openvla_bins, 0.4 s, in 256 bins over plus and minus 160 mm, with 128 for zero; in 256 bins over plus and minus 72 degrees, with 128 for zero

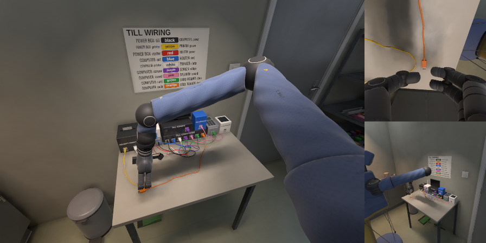R -190 285 703, -18 87 46, 31 50 -81, 20, tips 0 -22 158, 15 20 160, -15 20 160. Base. Head -17 32. Camera 1501, 0 -84 -54

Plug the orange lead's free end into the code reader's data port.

128 165 154 131 127 119 33 128 128 128 128 128 128 128 128 128 128 128 128 128 128
